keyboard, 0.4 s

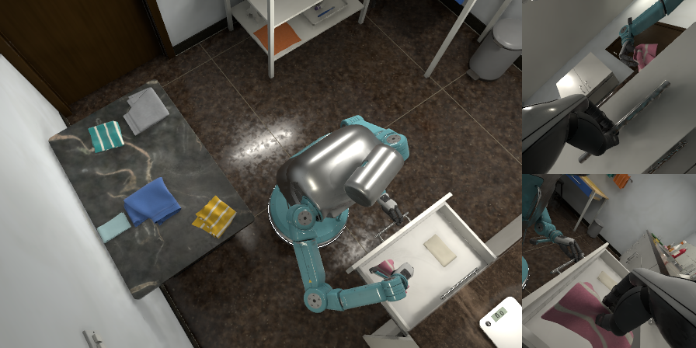R 482 1568 196, 0 100 0, 82 0 57, 4, tips 15 30 124, 21 48 125, 4 49 125. L 571 1753 451, 48 42 -77, -23 91 36, 0, tips 14 -40 123, 21 -52 126, 5 -50 123. Base. Camera 2409, -3 93 37, 100 3 0

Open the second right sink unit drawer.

R> x4 L> a6 w8
